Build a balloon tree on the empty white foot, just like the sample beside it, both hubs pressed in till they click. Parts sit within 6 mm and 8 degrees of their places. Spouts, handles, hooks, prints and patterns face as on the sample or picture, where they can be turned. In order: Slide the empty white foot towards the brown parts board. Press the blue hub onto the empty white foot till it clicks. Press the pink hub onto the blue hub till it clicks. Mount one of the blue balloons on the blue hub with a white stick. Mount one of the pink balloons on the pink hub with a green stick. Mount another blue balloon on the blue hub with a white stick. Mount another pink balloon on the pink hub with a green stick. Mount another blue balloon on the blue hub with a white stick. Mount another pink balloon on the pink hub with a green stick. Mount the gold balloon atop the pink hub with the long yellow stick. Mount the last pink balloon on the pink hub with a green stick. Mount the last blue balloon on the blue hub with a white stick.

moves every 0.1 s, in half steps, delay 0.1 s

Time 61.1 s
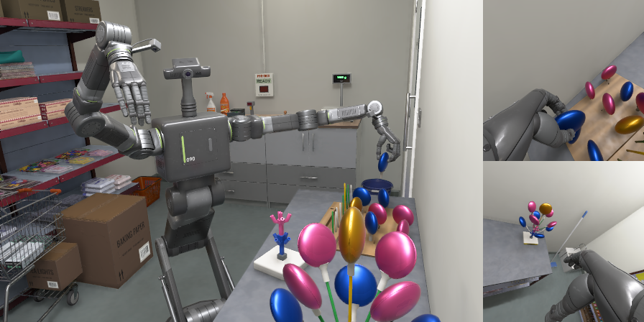C516 R435536484500600501548501412096t515488623i521606624m504606625r487607622l472604602e378543537 L645619646470595493429483568028t516476626i521432625m505433625r490460566l479461560e570581689

L432502551496556506500
L434514549494556504500
L438522545492556504500
L444528545490554504500
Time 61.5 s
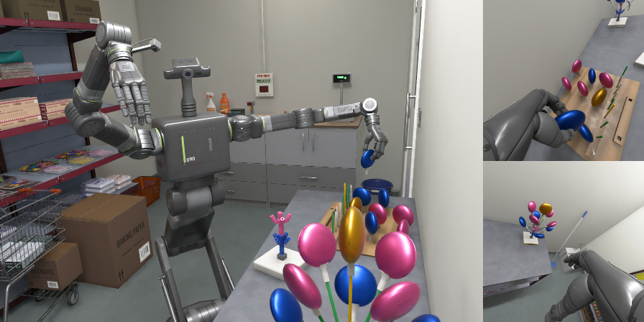C516 R435536484500600501548500412096t515488623i521606624m504606625r487607622l472604602e378543537 L632620656466594502460484590028t516476626i521432625m505433625r490460566l479461560e567580696

L450532542488552503500
L458530540484550503500
L466528536484548503500
L475524529484542503500
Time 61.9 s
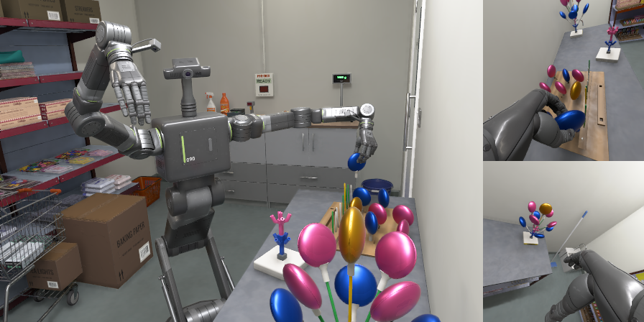C516 R435536484500600500548500412096t515488623i521606624m504606625r487607622l472604602e378543537 L623626665466594505494492599028t516476626i521432625m505433625r490460566l479461560e566581698

L483524521488534501500
L489522513492520500500
L492522506496510500500
L496512502
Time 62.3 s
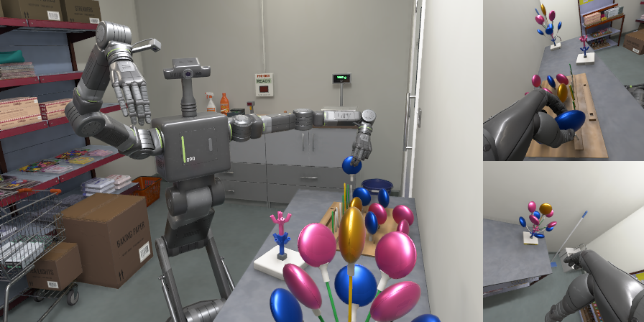C516 R435536484500600500548500412096t515488623i521606624m504606625r487607622l472604602e378543537 L621631669467594505513500599028t516476626i521432625m505433625r490460566l479461560e568582695

L498504500
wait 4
L498498498
hold
hold
L496504498
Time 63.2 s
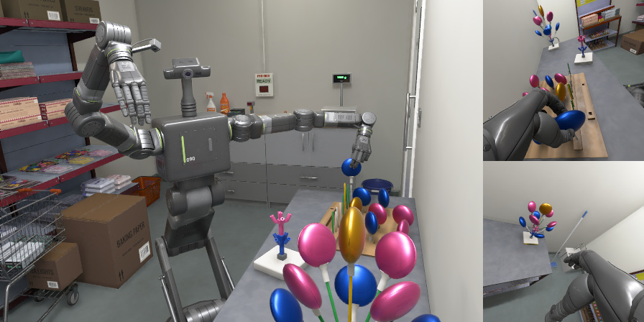C516 R435536484500600500548500412096t515488623i521606624m504606625r487607622l472604602e378543537 L621633669467594505514500599028t516476626i521432625m505433625r490460566l479461560e568582695

L496508498
L496508500
L498506500
L498506498
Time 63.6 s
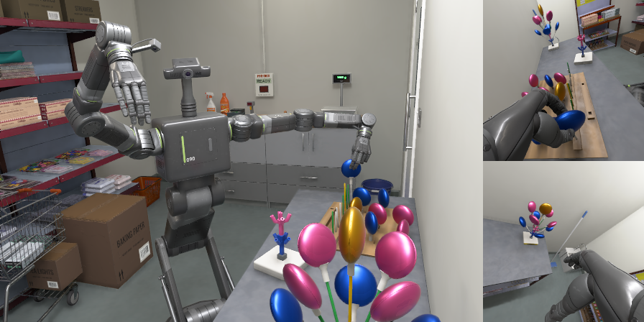C516 R435536484500600500548500412096t515488623i521606624m504606625r487607622l472604602e378543537 L620634669467594505514500599028t516476626i521432625m505433625r490460566l479461560e568583695

L498508498
L496506496
L492502496502500500500
L488500495
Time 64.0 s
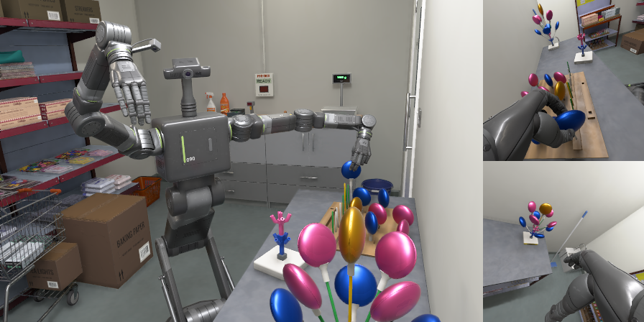C516 R435536484500600500548500412096t515488623i521606624m504606625r487607622l472604602e378543537 L620636668467594505514500599028t516476626i521432625m505433625r490460566l479461560e568583695

L486500493
L490502494
L494506496
L494512498500500494500
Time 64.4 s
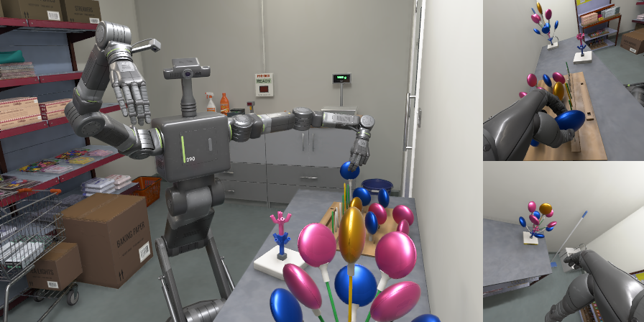C516 R435536484500600500548500412096t515488623i521606624m504606625r487607622l472604602e378543537 L618636667467594505514499599028t516476626i521433625m505433625r490460566l479461560e567581698

L492518500500500492500
L494520502500500492500
L498518500
hold
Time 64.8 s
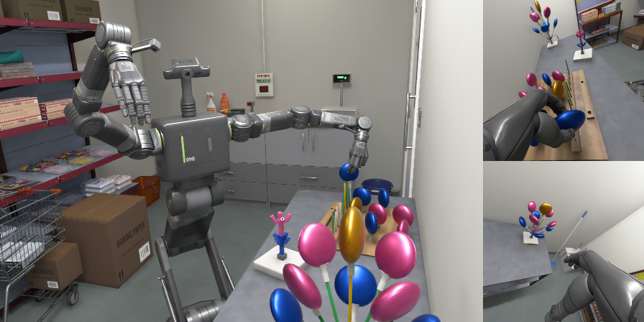C516 R435536484500600500548500412096t515488623i521606624m504606625r487607622l472604602e378543537 L617639667470595505514499599028t517476626i521433625m505433625r490460566l479461560e565580700

hold
L500506500502500500500
hold
hold
L498496500
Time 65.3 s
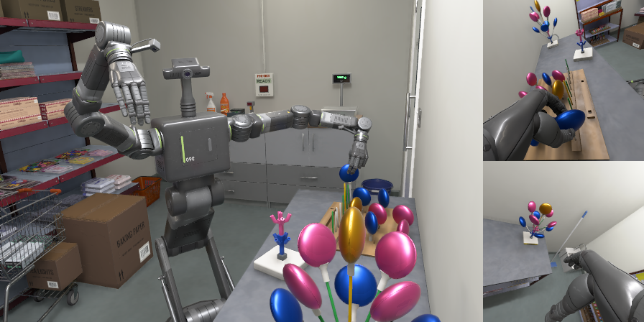C516 R435536484500600500548500412096t515488623i521606624m504606625r487607622l472604602e378543537 L618639667471596505514499599028t517476626i521433625m505433625r490460566l479461560e565580700

L498484500
L496466500
L492448494502498502500
L473442477508490506500
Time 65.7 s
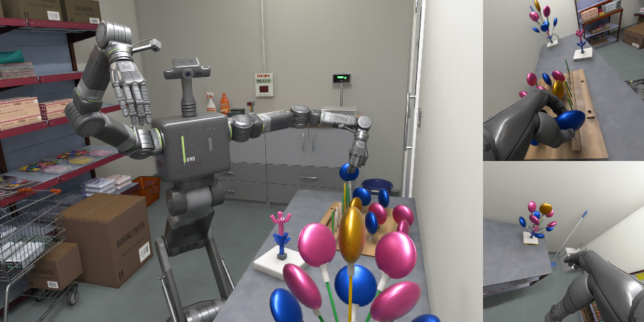C516 R435536484500600500548500412096t515488623i521606624m504606625r487607622l472604602e378543537 L617636667471595506514499599028t517476626i521433625m505433625r490460566l479461560e564579702

L454446456514482509500
L437454435517478511500
L430460423517480511500
L426466413514480509500
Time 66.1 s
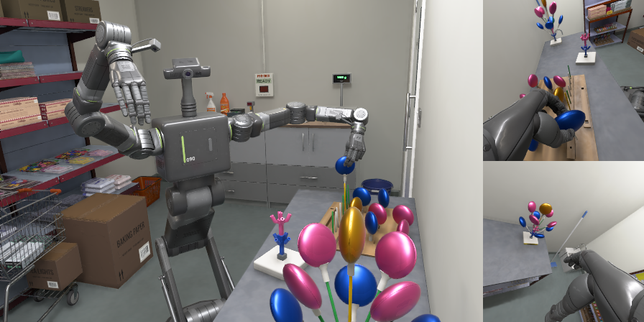C516 R435536484500600500548500412096t515488623i521606624m504606625r487607622l472604602e378543537 L608626659464593511503490599028t517476626i521433625m505433625r490460566l479461560e559574708

L428470411514482509500
L429472407512482507500
L433474405512484507500
L435476403510484508500
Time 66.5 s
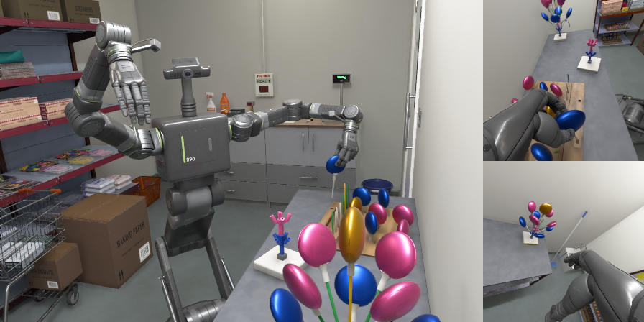C516 R435536484500600500548500412096t515488623i521606624m504606625r487607622l472604602e378543537 L595620642458589515493480598028t517476626i521433625m505433625r490460566l479461560e559573709

L437478401510484508500
L439480399510484506500
L443480399510484506500
L445482395510484506500
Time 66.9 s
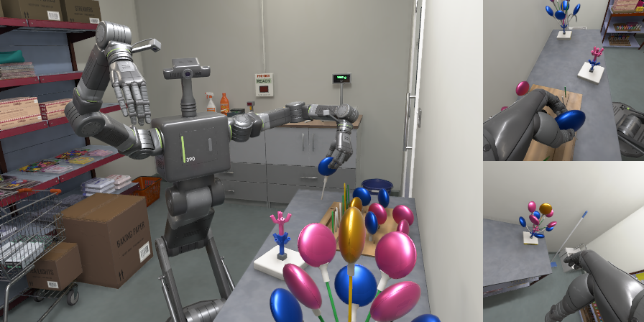C516 R435536484500600500548500412096t515488623i521606624m504606625r487607622l472604602e378543537 L583617623453586517484472595028t517476626i521433625m505433625r490460566l479461560e564577702

L449484394508486506500
L451486394508486506500
L455488392510484506500
L457488392510484506500e531534392
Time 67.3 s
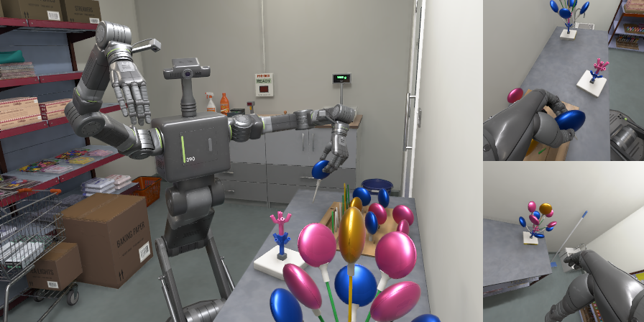C516 R435536484500600500548500412096t515488623i521606624m504606625r487607622l472604602e378543537 L573614602448583518476466591028t517476626i521433625m505433625r490460566l479461560e572586685

L459490392510484504500
L463492390508486504500
L465494388510484504500
L469496387510484504500
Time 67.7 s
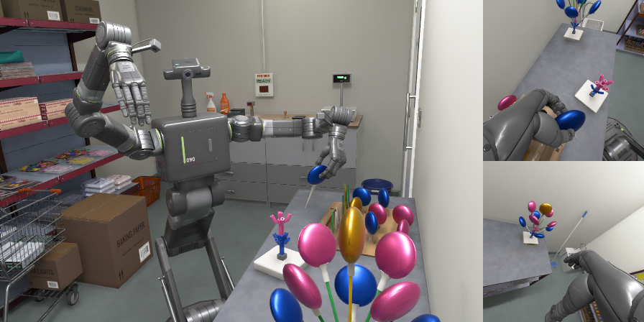C516 R435536484500600501548500412096t515488623i521606624m504606625r487607622l472604602e378543537 L566612580443580518468459585028t517476626i521433625m505433625r490460566l479461560e575590663

L471498389510484504500
L475500389510484504500
L477502389510482504500
L481504389510480504500
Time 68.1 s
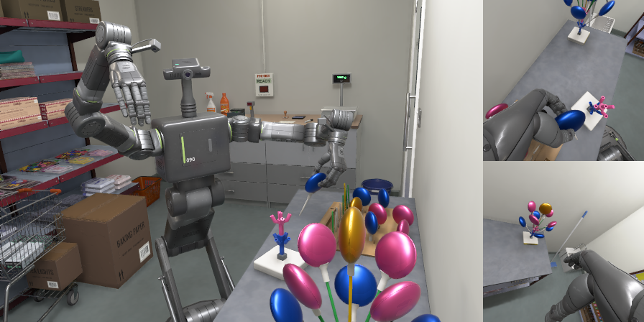C516 R435537484500600501548501412096t515488623i521606624m504606625r487607622l472604602e378543537 L561612558439577517461451578028t517476626i521433625m505433625r490460566l479461560e573591640

L485506389510480504500
L489510390512478503500
L491512396514476503500
L494518414514474503500
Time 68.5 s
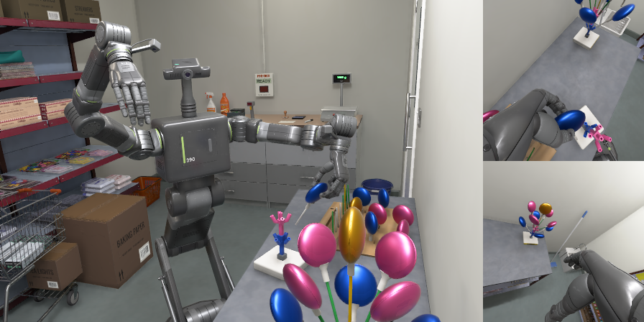C516 R435536484500600501548501412096t515488623i521606624m504606625r487607622l472604602e378543537 L558614536434574515452444568028t517476626i521433625m505433625r490460566l479461560e564587617

L495520432512476501500
L496522464508484500500
L493518488504492500500e487496487
L496512504
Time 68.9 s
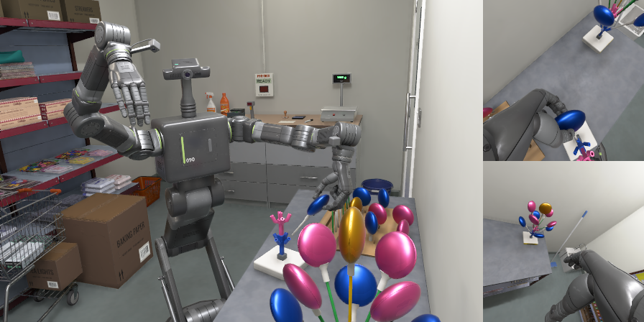C516 R434537483500600501548501412096t515488623i521606624m504606625r487607622l472604602e378543537 L557618524432572512445438556028t517476626i521433625m505433625r490460566l479461560e557585607

hold
hold
hold
hold
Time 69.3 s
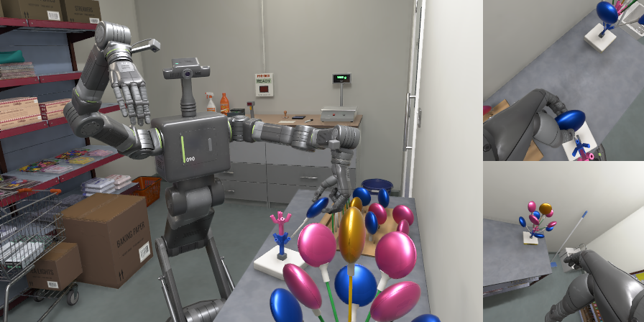C516 R435536484500600501548500412096t515488623i521606624m504606625r487607622l472604602e377543537 L556619524431572512445438555028t517476626i521433625m505433625r490460566l479461560e557585608

hold
hold
L500496506
hold
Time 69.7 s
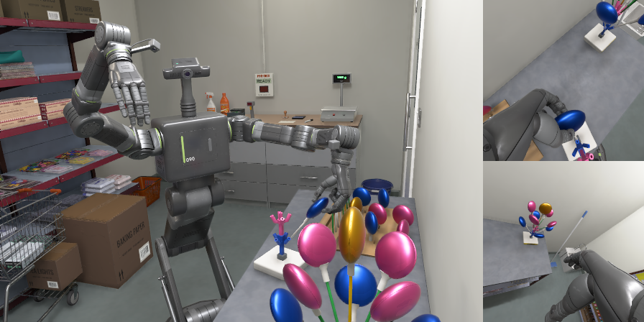C516 R435537484500600501548501412096t515488623i521606624m504606625r487607622l472604602e377543537 L556619524431572512445438555028t517476626i521433625m505433625r490460566l479461560e557585608

hold
hold
L498504506
L498506508
L498508510
